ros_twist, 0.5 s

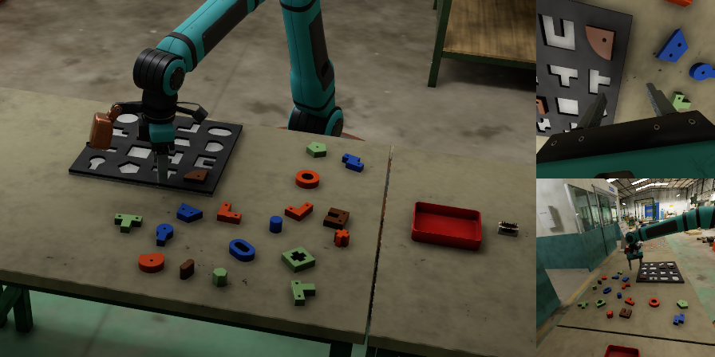R 747 -343 66, 0 0 -100, 96 29 0, 70. Camera 2238 -70 1040, -84 -2 -55, -7 100 6

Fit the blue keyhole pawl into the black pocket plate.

twist: {linear: {x: 0.212, y: 0.044, z: -0.007}, angular: {x: 0.00, y: 0.01, z: -0.47}}
gripper: {position: 0.070}
